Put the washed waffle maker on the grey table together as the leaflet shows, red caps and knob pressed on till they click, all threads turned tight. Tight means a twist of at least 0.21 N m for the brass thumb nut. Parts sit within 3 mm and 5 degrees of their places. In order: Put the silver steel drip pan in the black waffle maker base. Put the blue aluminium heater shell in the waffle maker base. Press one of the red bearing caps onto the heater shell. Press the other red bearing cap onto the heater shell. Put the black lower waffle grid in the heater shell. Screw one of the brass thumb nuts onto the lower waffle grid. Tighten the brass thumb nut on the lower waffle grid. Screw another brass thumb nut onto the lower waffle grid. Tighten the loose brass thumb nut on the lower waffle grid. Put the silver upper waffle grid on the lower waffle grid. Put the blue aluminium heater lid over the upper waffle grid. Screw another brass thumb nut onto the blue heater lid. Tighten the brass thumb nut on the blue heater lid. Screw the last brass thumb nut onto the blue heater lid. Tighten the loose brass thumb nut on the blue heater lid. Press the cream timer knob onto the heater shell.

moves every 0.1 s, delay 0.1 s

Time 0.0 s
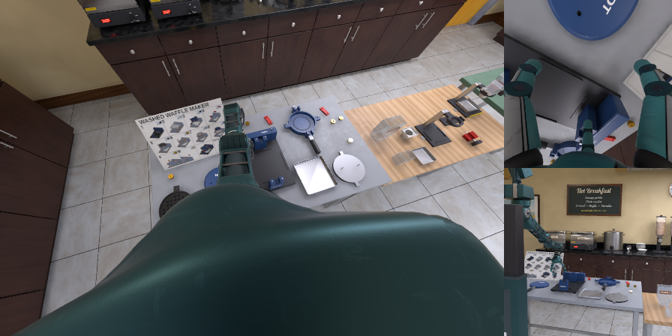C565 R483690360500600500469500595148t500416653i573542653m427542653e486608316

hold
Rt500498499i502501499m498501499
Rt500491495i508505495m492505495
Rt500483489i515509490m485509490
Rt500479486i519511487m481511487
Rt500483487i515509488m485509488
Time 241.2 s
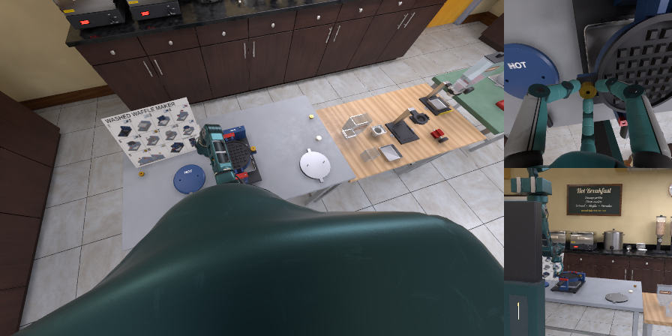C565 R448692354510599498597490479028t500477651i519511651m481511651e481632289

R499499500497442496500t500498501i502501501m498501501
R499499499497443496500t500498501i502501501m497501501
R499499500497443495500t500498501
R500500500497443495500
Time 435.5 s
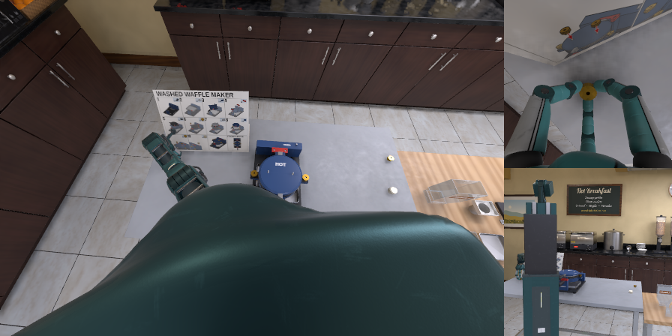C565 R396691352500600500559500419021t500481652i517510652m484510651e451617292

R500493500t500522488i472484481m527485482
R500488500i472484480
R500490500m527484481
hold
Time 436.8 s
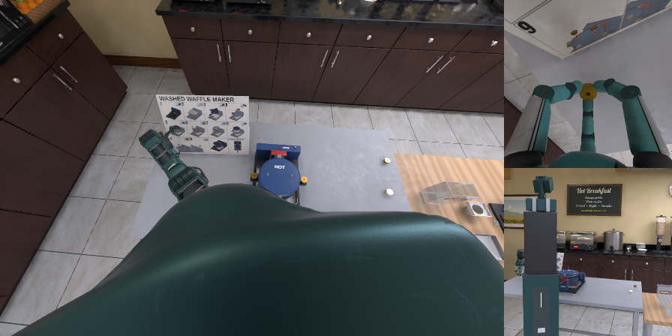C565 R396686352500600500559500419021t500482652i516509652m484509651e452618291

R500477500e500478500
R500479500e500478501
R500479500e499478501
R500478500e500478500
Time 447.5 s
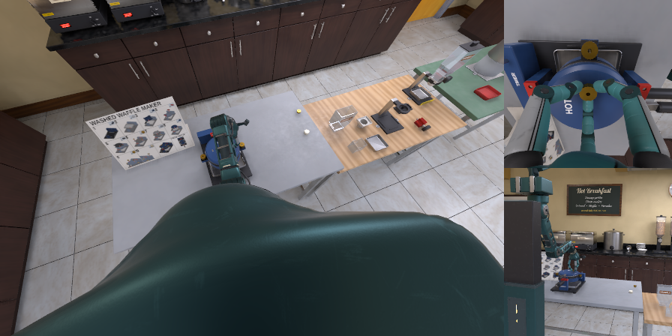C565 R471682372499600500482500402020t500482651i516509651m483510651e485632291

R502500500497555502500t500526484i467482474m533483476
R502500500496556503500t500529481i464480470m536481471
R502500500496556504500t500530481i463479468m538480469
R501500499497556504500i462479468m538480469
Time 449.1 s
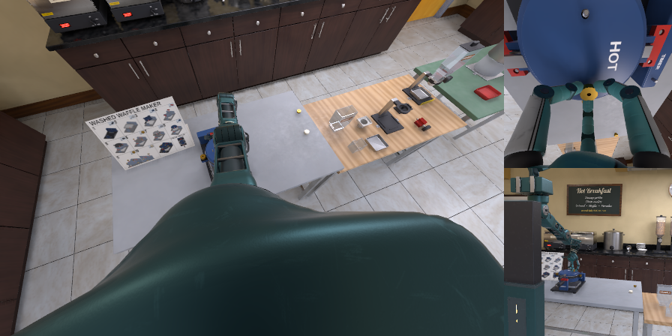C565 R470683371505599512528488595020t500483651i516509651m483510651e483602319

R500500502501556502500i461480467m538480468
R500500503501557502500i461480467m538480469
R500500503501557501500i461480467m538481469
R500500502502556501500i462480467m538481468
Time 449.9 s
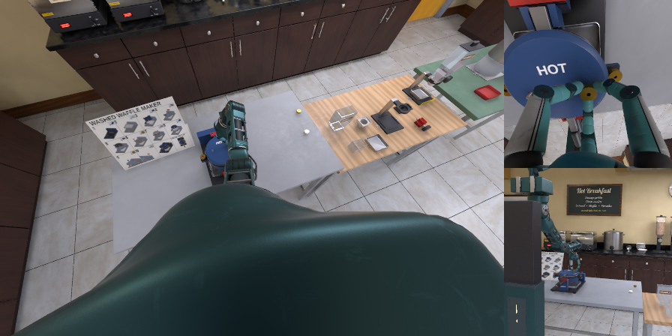C565 R470683371510599495594489467020t500483651i516509651m483510651e489623304

R502500502502557500500i462480467m538481468
R502500501502552499500i461480467m539481468
R501499501502533499500i462480467m539481468
Ri462480467m539481468
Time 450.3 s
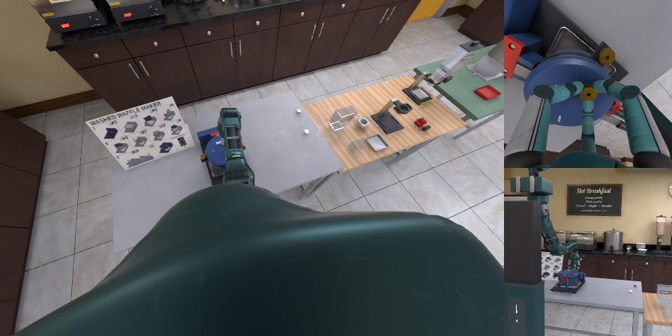C565 R470683372504599491544490411020t500483651i516509651m483510651e488628297

Rt500527484i463482470m537482471
Rt500521489i469485478m531486479
R500500501500500500500t500515493i477489486m523490487
Rt500505497i491496496m509496496
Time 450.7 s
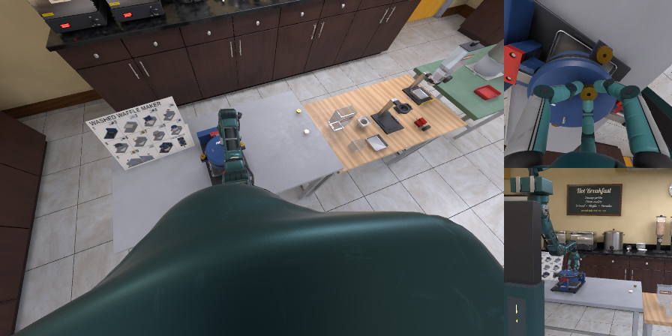C565 R470683372504600491540490409020t500483651i516509652m483510652e487629296

R500500501500501500500t500500499i500500501m501500500
Rt500499500i501500500m499500500
R500500501500496500500t500499500i501501500m499501500
R500500501499476499500t500498500i501501499m499501499
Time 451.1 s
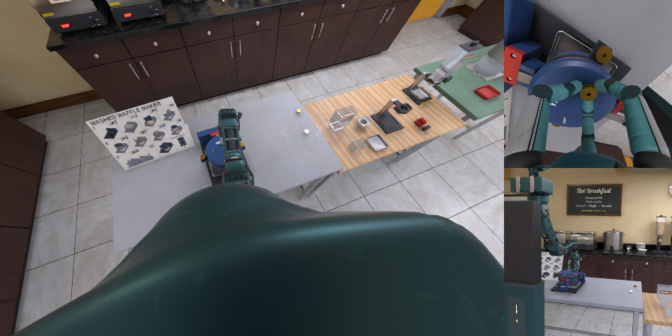C565 R470683372504600492540491409025t500481651i518510653m481511653e487629296

R500499500499456499500t500495500i504502499m497502499
R500498499500445500500t500493501i505503500m496502500
R500498499500443501500m496502500
R500499500500443500500
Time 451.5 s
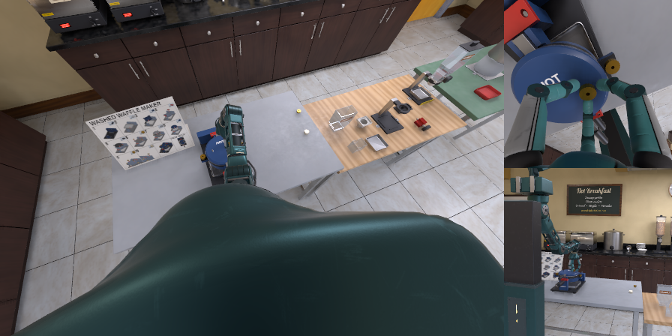C565 R470682372510599495586489450034t500475651i522513652m478513652e489626299

R499499500500442500500m499501500
R499499500500443500500
R500499500500443499500
R500499499500443499500
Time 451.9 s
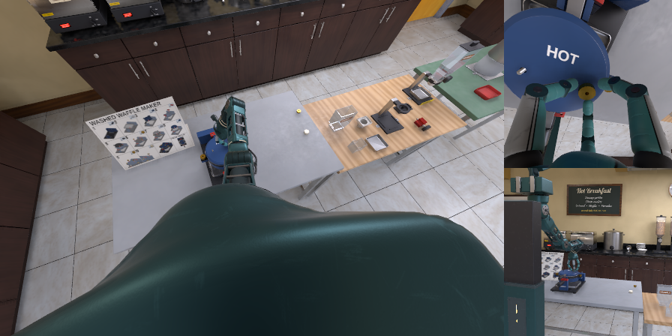C565 R470682372510599505594489531038t500473652i523513652m476514652e489619308

R500499499500443499500
R500499499500442499500
R500499500501443499500
R500499500501443499500
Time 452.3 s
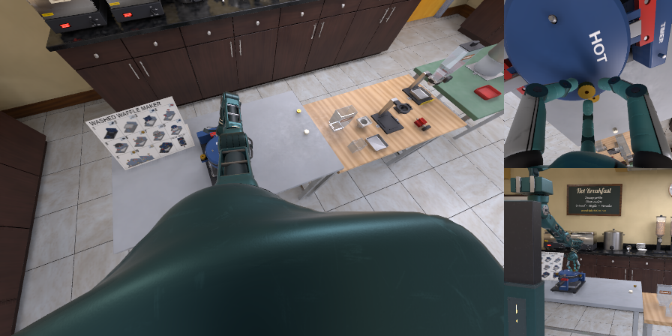C565 R471682372505599512540487591038t500473652i523513652m476514652e485607317

R500500499500443499500
R500500499500443499500
R500500500500443499500
R500500500499443499500
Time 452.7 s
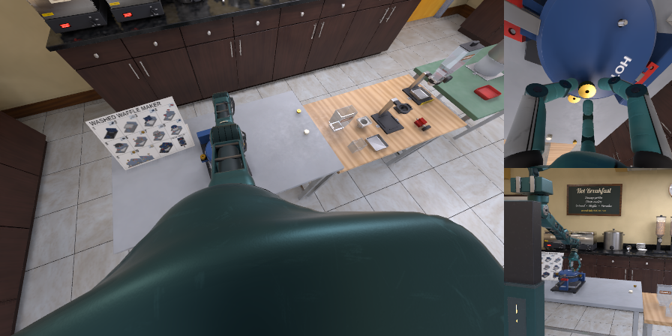C565 R471682372494599513460486590038t500473652i523514652m476514652e481602319

R500499501499443498500
R500500501500443498500
R500501500500443498500
R500500500500442498500
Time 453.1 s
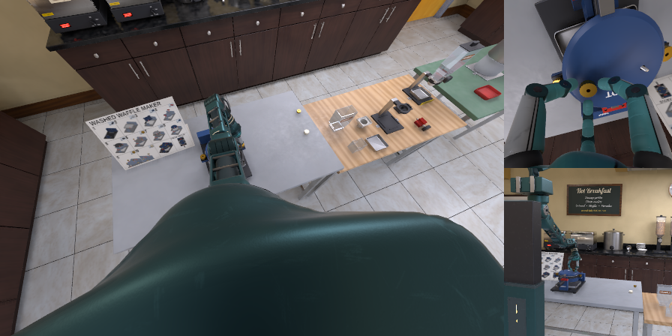C565 R471682372489599504406488530038t500473652i523514652m476514652e478610313

R499500500500443499500
R499500500500443499500
R500500500501443499500
R500501500501443500500
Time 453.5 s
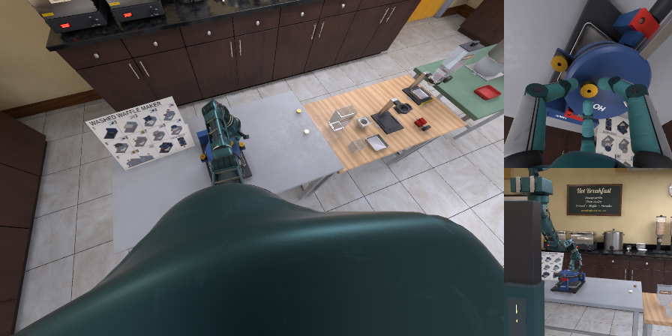C565 R470682372491599495414489450038t500473652i523514652m476514652e479620304

R500501499500443500500
R500501500500443500500
R500501500501447500500
R500500500501467500500
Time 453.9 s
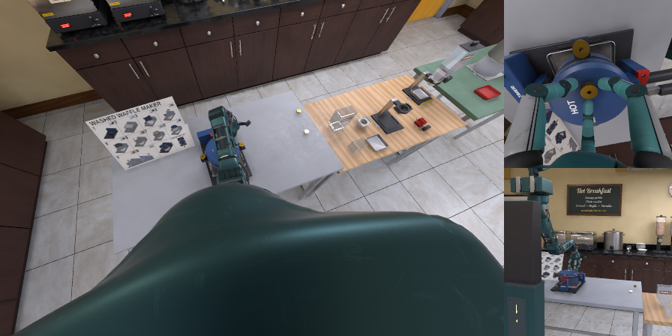C565 R470682372498599490479489403038t500473652i523514652m476514652e483627297

R501500501501487500500
hold
hold
R500500499t500502500i498499500m502499500
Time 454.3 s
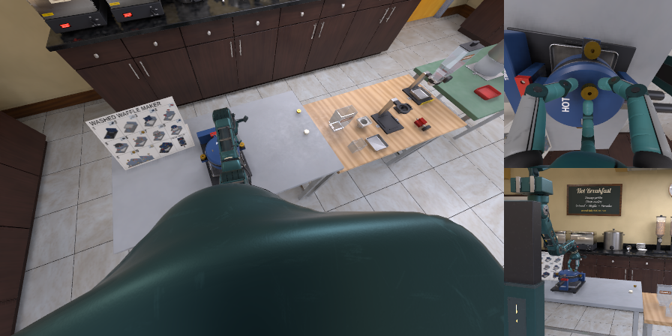C565 R470682372500600491500491400038t500473652i523514652m476514652e485629296

R500500499500501500500t500507500i496498500m506496500
Rt500504500m508495500
Rt500504500i496498500m504498500
Rt500504500i496498500m504498500
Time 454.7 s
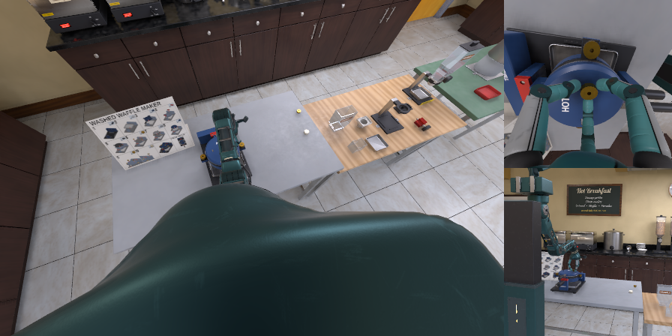C565 R470682372500600491499491400028t500478652i520512652m481511652e485629296

R500500500500504500500i496498500m499501500
R501500500499523500500t500501499i496498498m505497498
R501500500499544500500t500505497i491495495m511494495
R500500500500554500500t500509495i487493493m516491492
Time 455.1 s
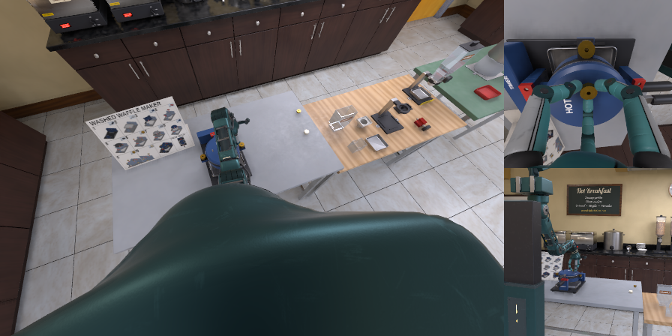C565 R470682372497599490477489403025t500480652i518510652m482511652e484628296

R500500500501557500500t500510495i487492493m517490491
R500499501500558500500t500511495i485491492m517490490
R500499501500557500500t500512495i484491491m517490490
R500499501500557500500m517490490
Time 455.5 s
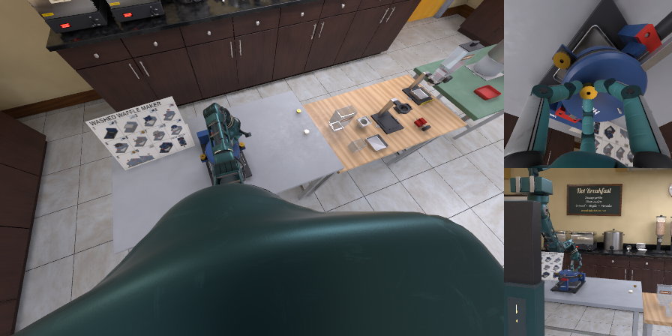C565 R471682372490599495413489452022t500481651i517510652m483510652e480623302

R500499500500558501500t500511495
R499499500500558502500m517490490
R499499501499557502500
R499499501500557502500
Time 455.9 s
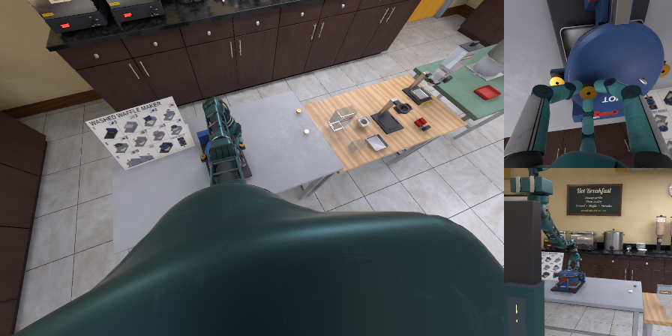C565 R471682372489599505406488532022t500481651i517510651m484510652e478614310

R499499500500558502500
R499499500500558502500
R499499500500558502500
R499499501500558501500
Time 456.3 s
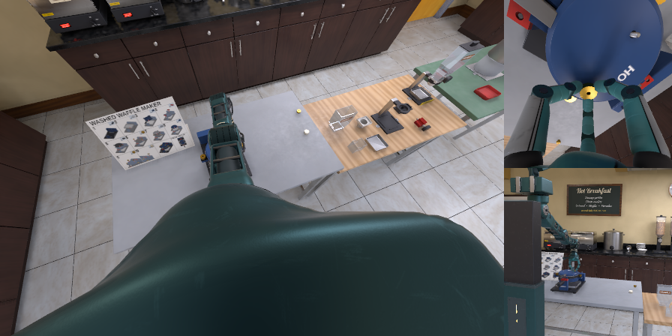C565 R471682372496599513461486591022t500481651i517510651m484510652e479602319

R499499501500558502500
R499499502500558502500
R500499502500557502500
R500499502500558503500
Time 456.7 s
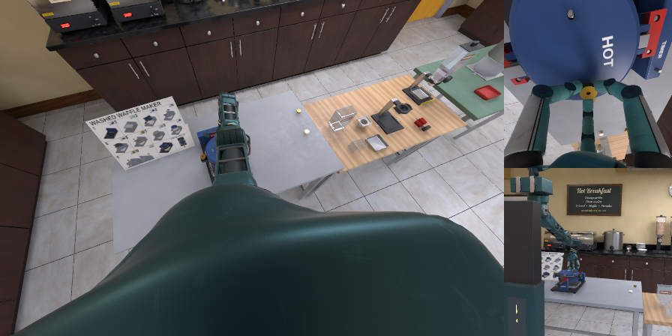C565 R470682371507599512541486590022t500481651i517510651m484510652e484604318

R500499502500558503500
R500499502500558503500m517489490
R500499502501558502500i485490491m516489490
R501499501501558501500i485490491m516489490
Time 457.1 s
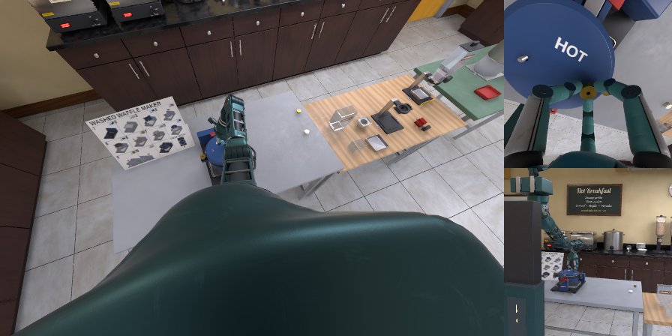C565 R470682372511599503595488529022t500481651i517510651m484510652e488615311

R501499501501558501500m516489490
R501499501501558501500i485490492m516489491
R501499501502557501500i485490492m516489491
R501499501502557500500t500512494i486490492m516488490
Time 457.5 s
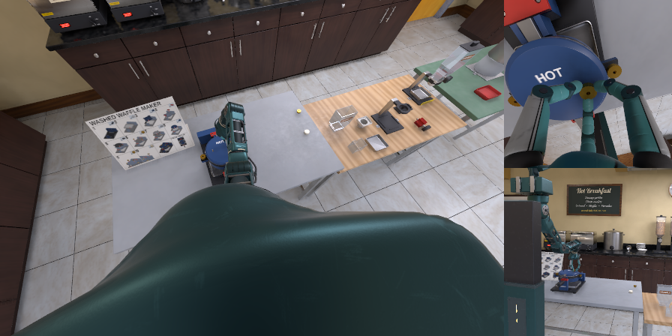C565 R471682372509599494585489449022t500481651i517510651m484510652e489624302

R501499500502554500500i486490492m516488490
R501499501502535500500i486490492m516488490
Ri486490492m516488490
R500499500i486490492m516488490
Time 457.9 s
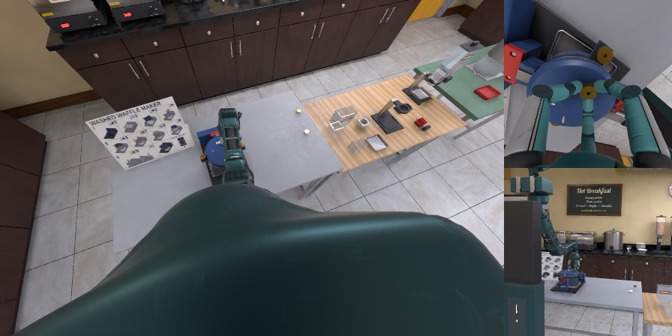C565 R470683372504600491540490409022t500481651i517510651m483510652e487629296

R500499500500500500500i486490492m516488490
Ri486490492m516488490
Rt500509496i489492494m512491493
Rt500503499i496497498m504497498
Rt500499500i501500500m499500500
Rt500499500
R500500500500496500500t500498500i501501500m499501500
